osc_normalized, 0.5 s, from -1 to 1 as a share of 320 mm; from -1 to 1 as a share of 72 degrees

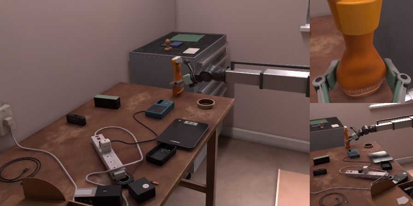R 613 -818 73, 44 -80 -42, -88 -48 0, 78. Base. Camera 1261 694 694, -29 -86 -41, -94 34 -5

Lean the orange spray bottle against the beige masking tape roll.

[-0.004, 0.011, 0.132, 0.102, -0.001, -0.083, -0.29, 0.000, 0.000, 0.000]
